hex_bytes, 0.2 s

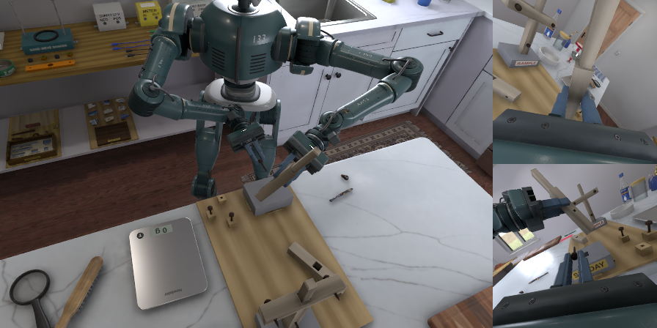R 85 719 665, 39 2 -92, -89 26 -38, 12. L 131 625 517, -64 23 -73, -74 -42 52, 24. Base. Camera 817, 5 75 67, 100 -6 0

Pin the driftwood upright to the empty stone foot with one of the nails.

8037FD8088098157F9F177478D77385E870CB0BDF2800800800
